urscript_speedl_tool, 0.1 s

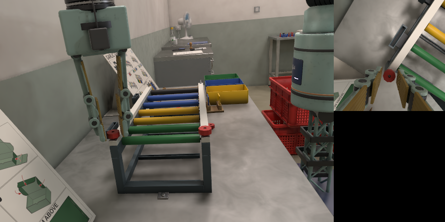R -138 206 528, 1 100 0, 94 -1 34, 35. Base. Camera 372, -3 32 95, 100 9 0

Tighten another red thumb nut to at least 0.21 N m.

speedl(in_tool([0.000, 0.000, 0.000, 0.00, 0.00, -0.98]), a=5)
rq_move(204)
set_base([0.000, 0.000, 0.00])
